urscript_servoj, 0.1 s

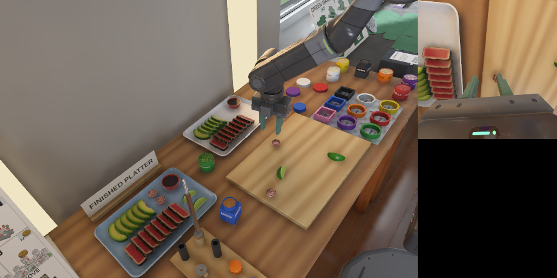R joints -7 48 80 0 52 90, 605 3 66, 0 0 -100, -99 -12 0, 41. Torso joints 465. Base. Camera 245 641 693, 53 -52 -67, -77 -63 -12
servoj([-0.1250, 0.8347, 1.3968, -0.0002, 0.9040, 1.5758])
rq_move(159)
set_torso([0.465])
set_base([0.000, 0.000, 0.0000])

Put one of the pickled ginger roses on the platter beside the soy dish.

servoj([-0.1536, 0.8058, 1.4818, -0.0005, 0.8482, 1.5921])
rq_move(166)
set_base([0.000, 0.000, -0.0001])
